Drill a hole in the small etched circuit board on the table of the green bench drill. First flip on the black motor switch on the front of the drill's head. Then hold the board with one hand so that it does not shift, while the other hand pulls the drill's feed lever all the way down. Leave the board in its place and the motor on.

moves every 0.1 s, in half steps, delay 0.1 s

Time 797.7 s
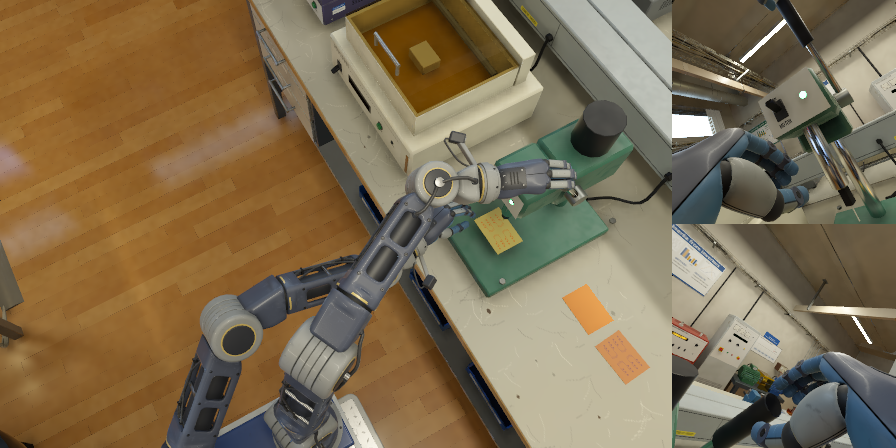C567 R578733368569568525572433483037t513516604i518565605m504568605r490568602e481742295 L554804379579554530469576443012t512473604i517448605m504449606r490448602e436781317

R518524504t500497501i500500499m499500500r500497500 L518578502518510524500
R516520503t500499500i500499500m500497500 L518576502518510524500
R514518503t500504500i500495500m500495500r500495500 L520572502516510525500
L520562504512508519500
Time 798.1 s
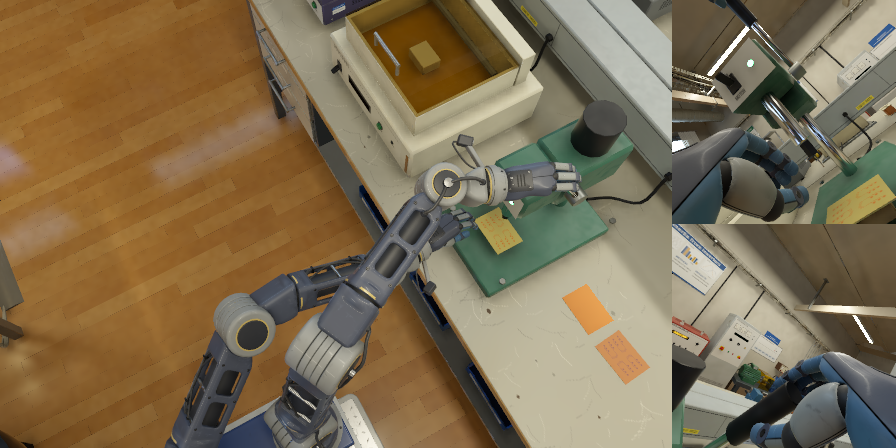C567 R582739370569568525572433483037t513515604i518564605m503565605r490564602e483743297 L558823381569565532449575459012t512473604i517448605m504449606r490448602e442792321

R502500498t500504500i500495500m500495500r500495500 L523552508509506511500
Rt500504500i500496500m500495500r500495500 L525544510505502506500
Rt500504500i500495500m500495500r500495500 L527536512
Rt500504500i500495500m500495500r500495500 L525528510
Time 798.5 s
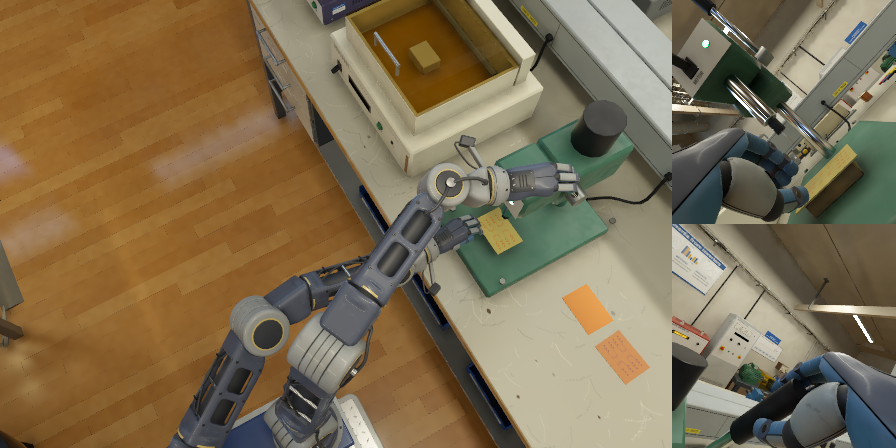C567 R583740370569568525572433483027t513519604i518558605m503560605r490559602e484743297 L563833383566568533443573463012t512473604i517448605m504449606r490448602e446800322

Rt500504500i500499500m500496500 L519520508
Rt500503499i500497499m500499499r500495500 L510510501
Rt501518494i500489496m500495497
Rt503531486i499480493m500491496
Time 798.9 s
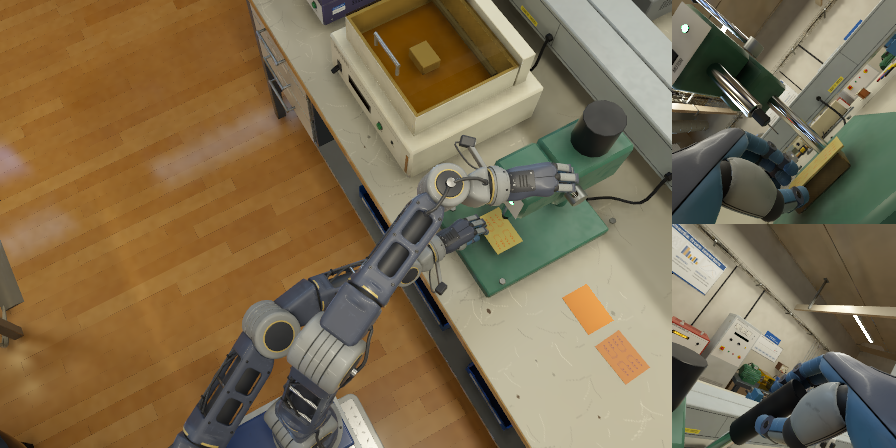C567 R583740370569568525572433483021t513523604i518556605m503557605r490553602e484743297 L566837385566568533443573462012t512473604i517448605m504449606r490448602e451807322

Rt504535482i499478491m500488495
Rt504535482i499476491m501487496r500499500
Rt504534483i499476490r500499500
R499494494t503527488i499479492m501489496
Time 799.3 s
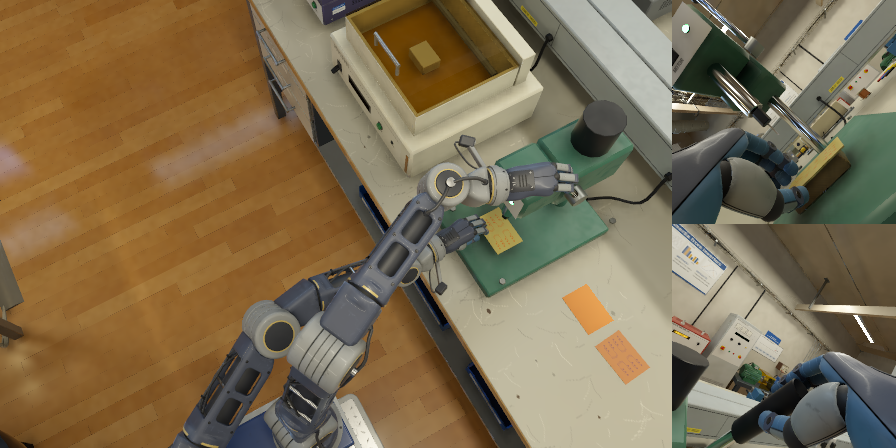C567 R583740371569568525573433483018t513526603i516556605m503557605r490551602e484743297 L566837385566568533443573462012t512473604i517448605m504449606r490448602e451807322

Rt503520492i502485495m501492497
Rt502517494i502487496m501493497
Rt502515495i501488497m501494498
Rt500512497i500490498m501495499
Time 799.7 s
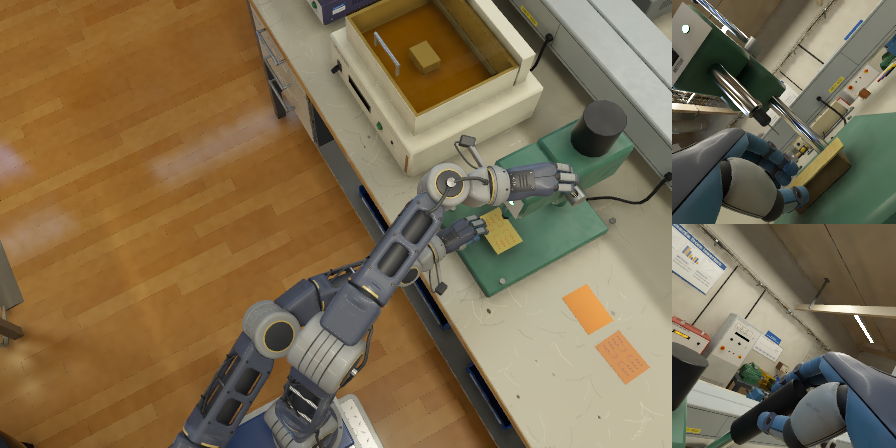C567 R583740370568568525573433483019t513524604i517556605m503556605r490551602e484743297 L566837384566568533443573462012t512473604i517448605m504449606r490448602e451807322

Rt500511497i500491497m500495498
Ri500491497
Rt500511497m500496498
Rt500512497
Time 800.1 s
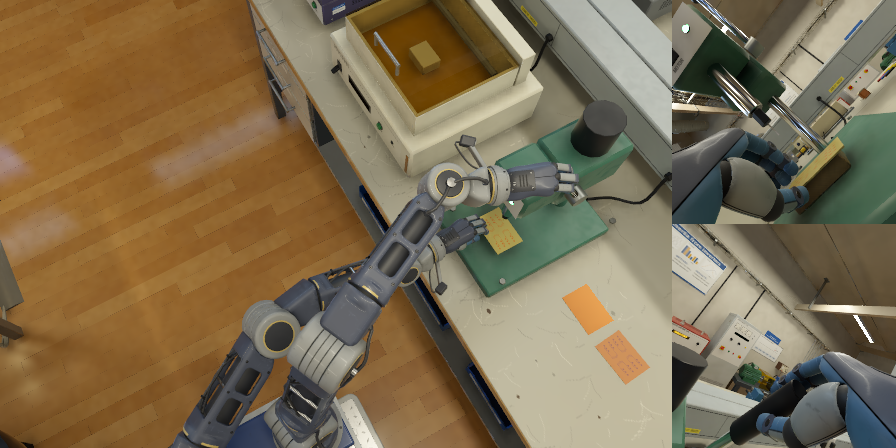C567 R583739370569568525573433483020t513523604i518556605m503556605r490551602e484743297 L566837385566568533443573462012t512473604i517448605m504449606r490448602e451807322

Rt501517495i499489497m501494498
Rt501520494i499487496
hold
Ri499486496m500492498r500498500
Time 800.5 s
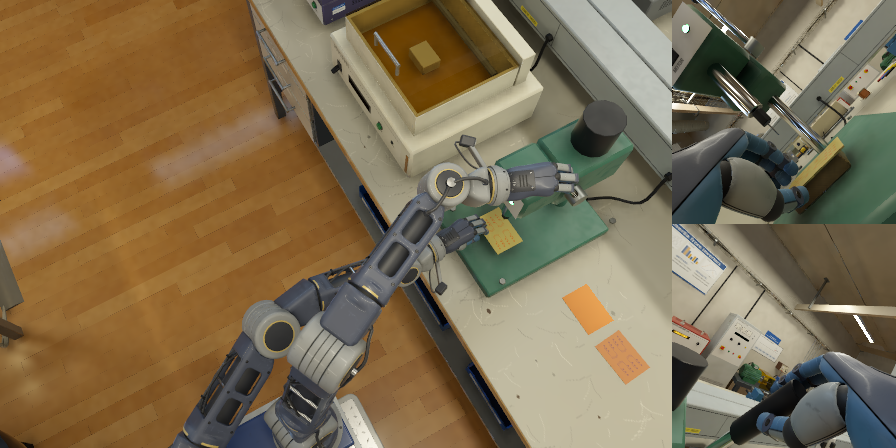C567 R583740370569568525573433483019t513524604i518556605m503556605r490551602e484743297 L566837385566568533443573462012t512473604i517448605m504449606r490448602e451807322

Rt501518494
Rt501517494i499487496
Rt500515496i500489497m501494498
Rt500512497i500491497m501495498
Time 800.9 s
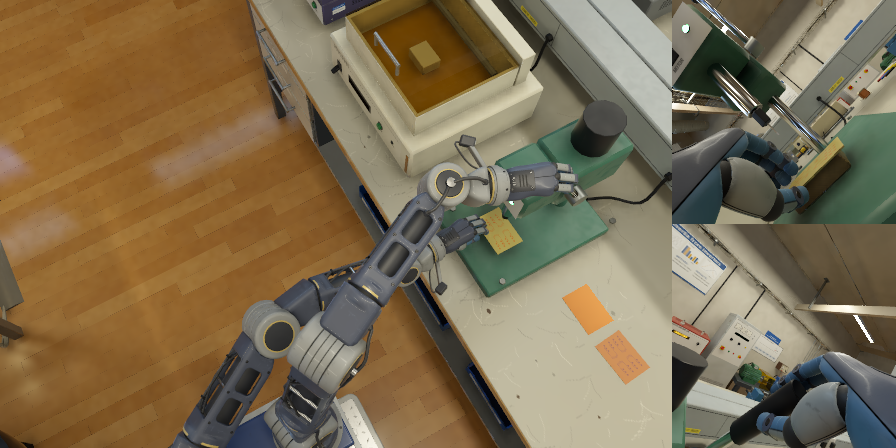C567 R583739370569568525573433483019t513524604i518555606m503556606r490549602e484743297 L566837385566568533443573462012t512473604i517448605m504449606r490448602e451807322

Rt500510497
Rt500508498i499493498m501496499
Ri499494498
Rt500509498i499493498m500496498
